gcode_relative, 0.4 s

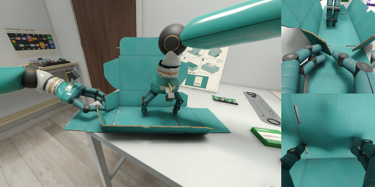R 510 -95 19, 15 2 -99, 2 100 2, 96, tips 0 -57 145, 12 56 146, -12 56 147. L 529 119 39, -2 -88 -47, -99 7 -10, 16, tips 0 17 145, 12 -21 147, -12 -12 146. Base. Head -3 27. Camera 198 -5 251, 89 -5 -45, -5 -100 0

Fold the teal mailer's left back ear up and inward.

T1 G91 G1 X0.0 Y0.0 Z0.0 A0.0 B0.0 C0.0 S100.4
T2 G91 G1 X-16.6 Y6.6 Z1.5 A6.0 B4.2 C-2.6 S99.4
T2 M100 (thumb) 0.0 32.2 0.2
T2 M100 (index) 0.0 -47.9 -6.1
T2 M100 (middle) 0.0 -32.3 0.8
